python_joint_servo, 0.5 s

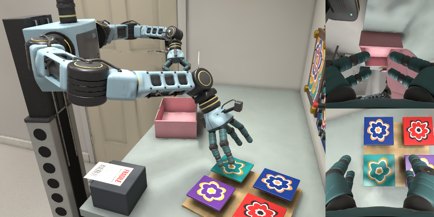R joints 83 47 -95 86 -129 70 -11, 636 -316 103, 49 -29 -82, -52 -86 0, 111, tips 19 -64 131, 19 64 131, -19 64 131, -19 -64 131. L joints 65 79 -68 114 -69 68 34, 433 231 153, 8 -55 -83, 100 10 3, 30, tips 19 23 109, 19 -23 109, -19 -23 109, -19 23 109. Torso joints 699. Base. Camera 526 -957 517, -13 91 -40, 99 12 -5
right.servo_j([1.451, 0.823, -1.653, 1.493, -2.245, 1.226, -0.189])
right.gripper.move(0.111)
right.move_thumb(0.019, -0.064, 0.131)
right.move_index(0.019, 0.064, 0.131)
right.move_middle(-0.019, 0.064, 0.131)
right.move_ring(-0.019, -0.064, 0.131)
left.servo_j([1.128, 1.371, -1.181, 1.988, -1.211, 1.182, 0.595])
left.gripper.move(0.030)
left.move_thumb(0.019, 0.023, 0.109)
left.move_index(0.019, -0.023, 0.109)
left.move_middle(-0.019, -0.023, 0.109)
left.move_ring(-0.019, 0.023, 0.109)
torso.move(0.699)
base.move(0.000, 0.000, 0.000)

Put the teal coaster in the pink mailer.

right.servo_j([1.451, 0.813, -1.655, 1.473, -2.251, 1.223, -0.186])
right.move_thumb(0.019, -0.063, 0.131)
left.servo_j([1.121, 1.374, -1.173, 1.957, -1.159, 1.201, 0.467])
left.gripper.move(0.033)
left.move_thumb(0.019, 0.025, 0.111)
left.move_index(0.019, -0.025, 0.111)
left.move_middle(-0.019, -0.025, 0.111)
left.move_ring(-0.019, 0.025, 0.112)
